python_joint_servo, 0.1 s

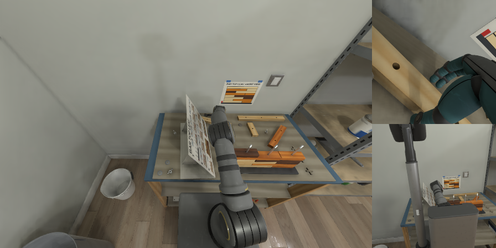R joints -10 63 -27 62 25 24 4, 685 -62 36, -1 0 -100, 94 -33 -1, 53, tips 13 6 105, 17 72 105, 4 73 105. Torso joints 591. Base. Head 0 47. Camera 20 159 713, 68 0 -73, 0 -100 0
arm.servo_j([-0.177, 1.104, -0.468, 1.088, 0.436, 0.412, 0.072])
arm.gripper.move(0.053)
arm.move_thumb(0.013, 0.006, 0.105)
arm.move_index(0.017, 0.072, 0.105)
arm.move_middle(0.004, 0.073, 0.105)
torso.move(0.591)
base.move(0.000, 0.000, 0.000)
head.move(0.000, 0.819)

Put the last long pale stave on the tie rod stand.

arm.servo_j([-0.176, 1.118, -0.459, 1.093, 0.439, 0.382, 0.070])
arm.gripper.move(0.054)
